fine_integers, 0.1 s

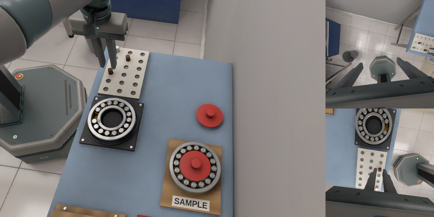R 484 -367 65, 0 0 -100, -93 36 0, 22. L 520 -14 252, 0 0 -100, 0 -100 0, 128. Camera 511 -854 620, 15 48 -87, 97 -23 4
48416,-36706,6530,17782,-25821,21,2179,51991,-1384,25211,-31391,-20,26,12800

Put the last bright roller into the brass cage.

50702,-30298,5456,17824,-25889,-40,2179,51964,-1397,25231,-31408,-21,8,12800
